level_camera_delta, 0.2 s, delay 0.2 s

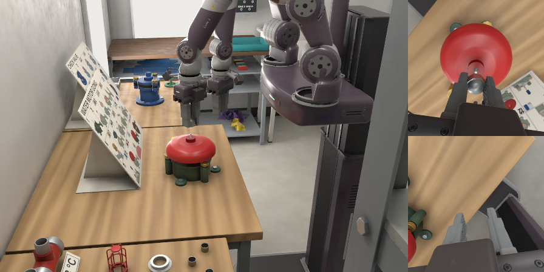R 55 553 1381, 0 100 0, 61 0 80, 34. L -44 505 1168, -1 100 0, -72 -1 -69, 26. Base. Camera 1545, 0 43 90, 100 1 0

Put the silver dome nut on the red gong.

R500500500 L500530499500500500474 B500500500
